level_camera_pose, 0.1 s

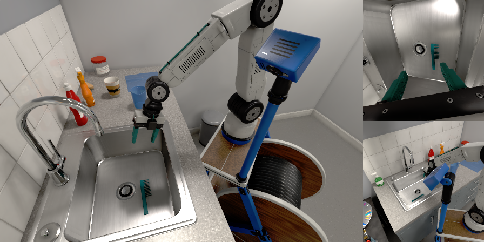R -144 523 498, -29 93 -22, 86 35 37, 70. Camera 1524, 1 64 76, 100 -2 0
R464631375471593478586535537070

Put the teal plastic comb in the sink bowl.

done
